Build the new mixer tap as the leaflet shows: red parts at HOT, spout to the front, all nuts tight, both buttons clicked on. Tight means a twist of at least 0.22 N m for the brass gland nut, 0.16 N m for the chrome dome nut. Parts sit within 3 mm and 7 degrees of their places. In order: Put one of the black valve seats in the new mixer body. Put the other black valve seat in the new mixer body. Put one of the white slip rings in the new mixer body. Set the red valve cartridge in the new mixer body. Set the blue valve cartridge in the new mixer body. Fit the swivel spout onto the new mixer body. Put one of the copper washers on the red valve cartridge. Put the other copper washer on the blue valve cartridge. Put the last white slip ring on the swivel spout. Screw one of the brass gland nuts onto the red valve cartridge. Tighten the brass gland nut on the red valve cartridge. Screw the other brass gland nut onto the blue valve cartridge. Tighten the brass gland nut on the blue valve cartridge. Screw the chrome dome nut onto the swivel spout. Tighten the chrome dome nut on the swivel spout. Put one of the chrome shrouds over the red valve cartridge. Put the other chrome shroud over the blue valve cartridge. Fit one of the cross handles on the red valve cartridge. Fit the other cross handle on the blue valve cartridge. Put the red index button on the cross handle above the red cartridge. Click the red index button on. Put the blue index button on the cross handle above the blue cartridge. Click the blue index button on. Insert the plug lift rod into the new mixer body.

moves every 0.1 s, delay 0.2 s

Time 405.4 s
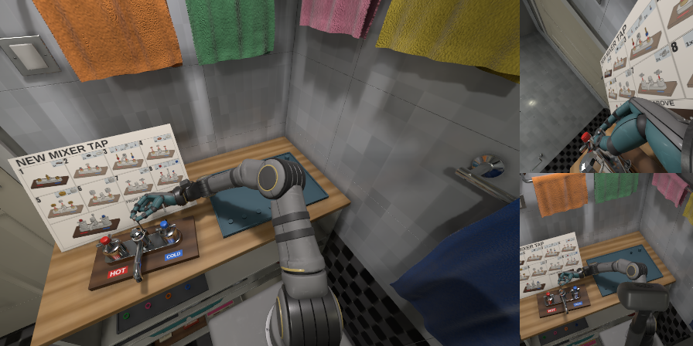C543 R414623335456505410410500544002t513529604i513550605m505538553e514580332

R500499500
hold
hold
hold
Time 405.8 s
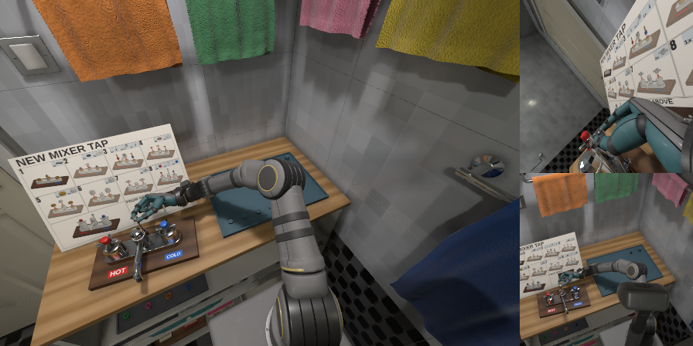C543 R414624335456505410410500544002t513529604i513550605m505538553e514581332

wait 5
Rt502511496i502489496
Rt501504499i501496499
Rt500499500i500501500
Rt500499500i500501500
Rt500498500i500502500
Rt500498500i500502500
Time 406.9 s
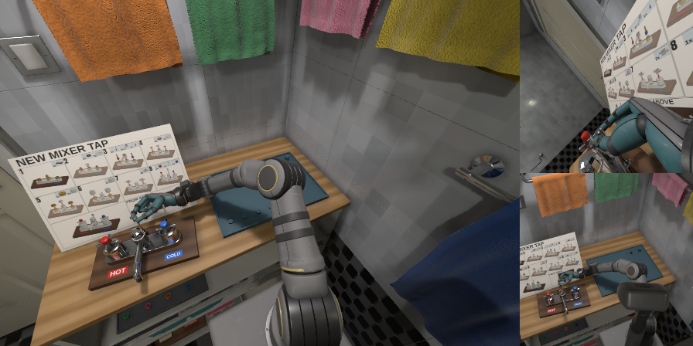C543 R414623335456505410410500544005t513528604i513551605m505538553e514580332

Rt500495500i500505500m500500501
Rt500492500i499507500m500498503
Rm500498506
Ri500504500m500499506
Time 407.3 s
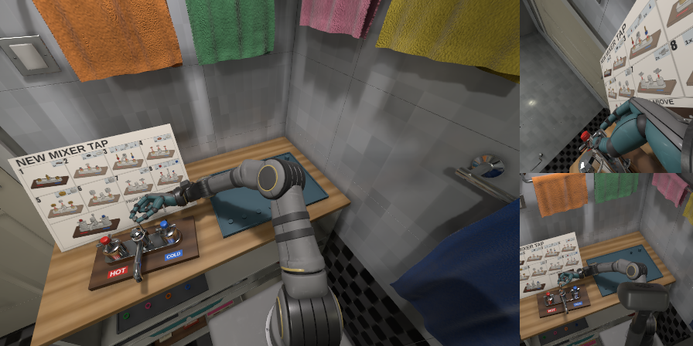C543 R414623335456505410410500544010t513524604i513555605m505538554e514580332

Ri500502500m500500505
Rm500501503
Rm500501503
Rm500500502
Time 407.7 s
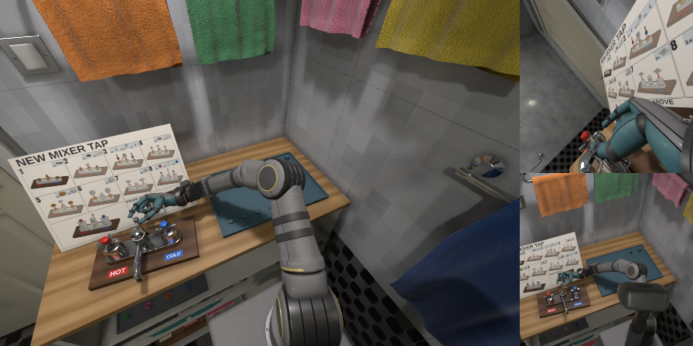C543 R414623335456505410410500544017t513519604i513560605m505536560e514580332

R501499500
R502489503
R503478505
R505469509504500498500
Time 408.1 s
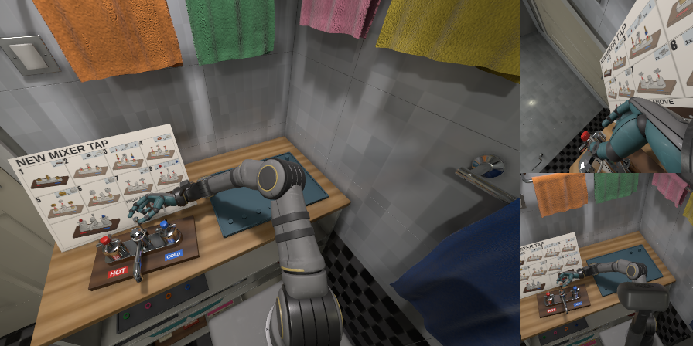C543 R414623335456505410410500544018t513518604i513561605m505536562e514580332

R506466512509500495500
R508468514515500492500
R508470514519500491500
R509473512521500490500
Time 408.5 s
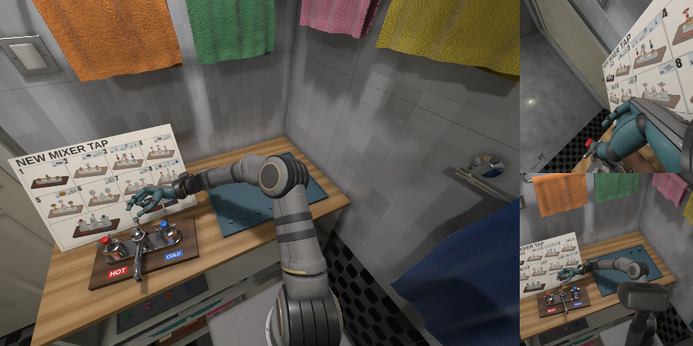C543 R415615338456511411410500544018t513518604i513561605m505536563e515573327

R511475510522499490500
R515477508522499489500
R519480505522499489500
R522483502522500489500
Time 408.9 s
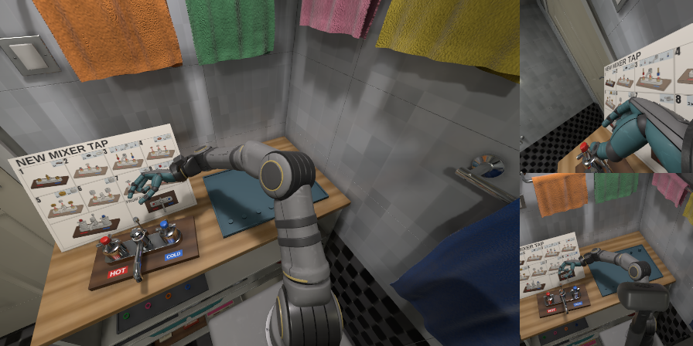C543 R418608341459533415410500544018t513518604i513561605m505536563e516566322

R524486498522500490500
R525489496522499490500
R525490495522499490500
R525491495522499489500
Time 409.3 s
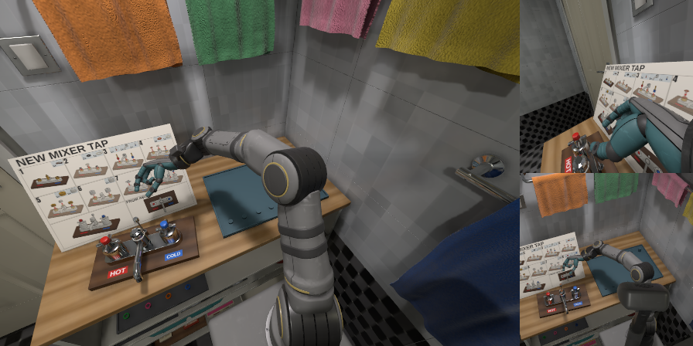C543 R425602343465560428410500543018t513518604i513561605m505536563e518556309

R525491494522499489500
R525492494521499489500
R525492494521499489500
R525492494521500489500
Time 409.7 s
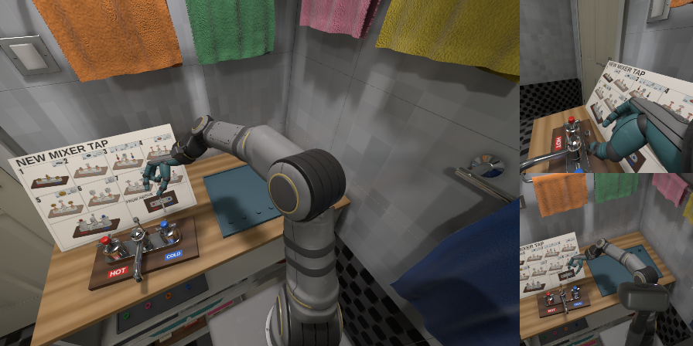C543 R433601342472577443410499543018t513518604i513561605m505536563e519551300

R525492494522500489500
R525492494522499489500
R525493494522499489500
R525493494522499489500
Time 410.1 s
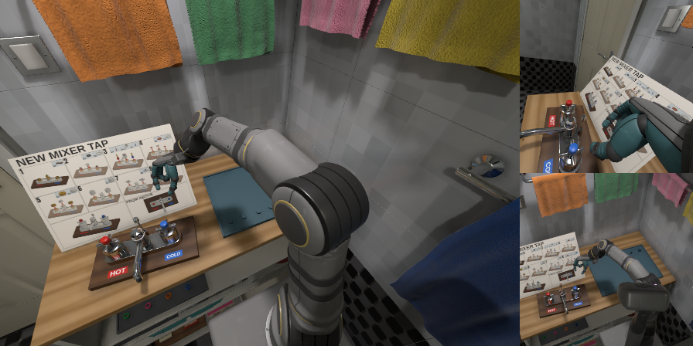C543 R441599340482591463409500542018t513518604i513561605m505536563e520547287

R525494494521500489500
R521494495518500491500
R517495496514500493500
R510497498509499495500
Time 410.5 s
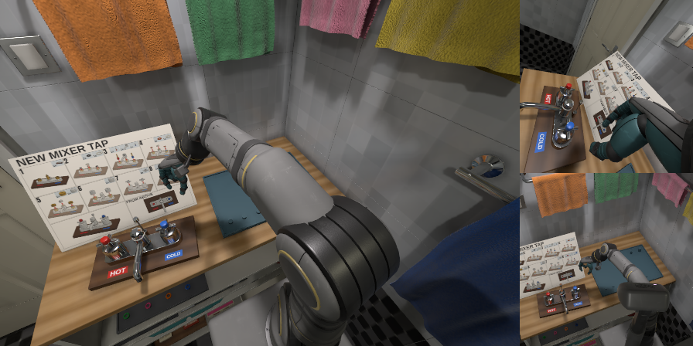C543 R449597339494599487409500542018t513518604i513561605m505536563e520546272

hold
hold
R501500501
hold
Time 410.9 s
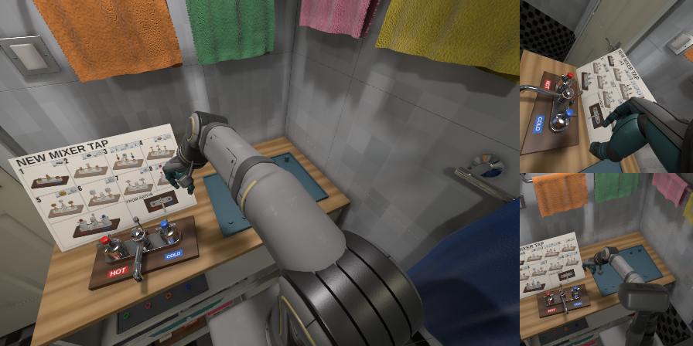C543 R454596338500600500409500541018t513518604i513561605m505536563e520547265

hold
hold
hold
hold
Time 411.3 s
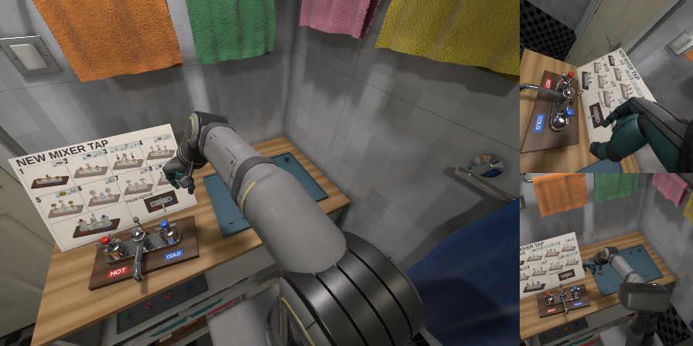C543 R454596338500600500409501541018t513518604i513561605m505536563e521547264

hold
hold
hold
hold
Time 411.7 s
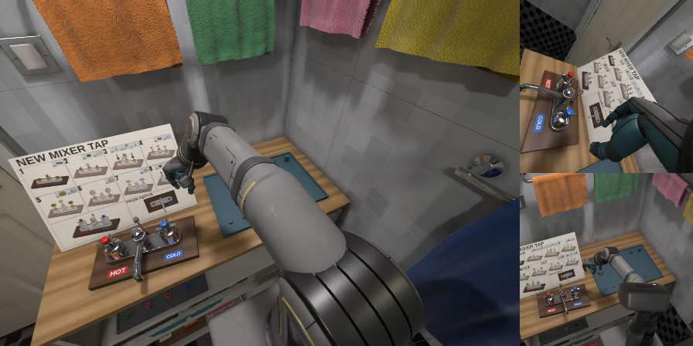C543 R454596338501600500409501541018t513518604i513561605m505536563e521547264

done
